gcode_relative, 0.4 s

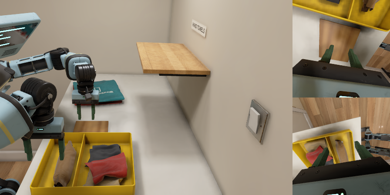R 465 -325 164, -1 1 -100, -100 0 1, 82. L 546 61 93, -1 1 -100, -100 0 1, 47. Base. Camera 669 -1016 661, 12 91 -40, 99 -11 5

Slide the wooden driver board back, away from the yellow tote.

T1 G91 G1 X-33.6 Y-21.0 Z29.0 A0.1 B-0.1 C-0.1 S110.0
T2 G91 G1 X9.7 Y18.9 Z-48.3 A-0.1 B0.1 C0.0 S50.5
